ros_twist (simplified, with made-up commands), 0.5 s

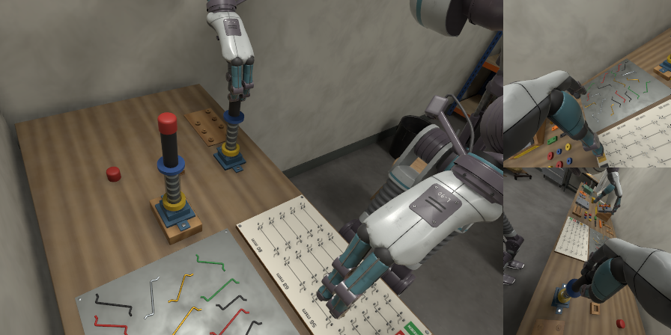R 487 -364 229, -1 0 -100, 27 96 -1, 19, tips 21 37 153, 34 78 155, 8 75 153. L 583 143 256, 0 0 -100, -100 0 0, 119, tips 21 13 152, 30 -130 154, 6 -130 154. Base. Camera 875 216 644, -46 -56 -69, -83 55 11

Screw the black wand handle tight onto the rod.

right_twist: {linear: {x: 0.001, y: -0.001, z: 0.000}, angular: {x: 0.00, y: 0.00, z: -1.23}}
right_gripper: {position: 0.004}
right_thumb: {thumb_x: 0.000, thumb_y: 0.005, thumb_z: -0.002}
right_index: {index_x: -0.001, index_y: -0.002, index_z: -0.001}
right_middle: {middle_x: 0.000, middle_y: -0.003, middle_z: -0.001}
left_twist: {linear: {x: 0.000, y: 0.000, z: 0.000}, angular: {x: 0.00, y: 0.00, z: 0.00}}
left_gripper: {position: 0.119}
left_thumb: {thumb_x: 0.000, thumb_y: 0.000, thumb_z: 0.000}
left_index: {index_x: 0.000, index_y: 0.000, index_z: 0.000}
left_middle: {middle_x: 0.000, middle_y: 0.000, middle_z: 0.000}
cmd_vel: {linear: {x: 0.000, y: 0.000}, angular: {z: 0.000}}
